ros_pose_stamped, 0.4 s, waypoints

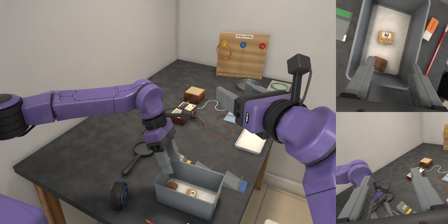R 486 -325 402, 76 64 -13, 64 -77 -3, 56. L 533 -172 124, -11 -38 -92, -99 2 11, 51. Camera -11 -361 655, 80 29 -53, 34 -94 0
right_pose: {position: {x: 0.4863, y: -0.3248, z: 0.4020}, orientation: {x: -0.711, y: -0.249, z: -0.615, w: 0.234}}
right_gripper: {position: 0.0560}
left_pose: {position: {x: 0.5329, y: -0.1724, z: 0.1245}, orientation: {x: 0.692, y: -0.693, z: 0.099, w: 0.178}}
left_gripper: {position: 0.0509}

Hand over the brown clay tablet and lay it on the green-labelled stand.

right_pose: {position: {x: 0.4862, y: -0.3250, z: 0.4019}, orientation: {x: -0.711, y: -0.248, z: -0.616, w: 0.233}}
left_pose: {position: {x: 0.5427, y: -0.1755, z: 0.0886}, orientation: {x: 0.672, y: -0.734, z: 0.083, w: 0.046}}
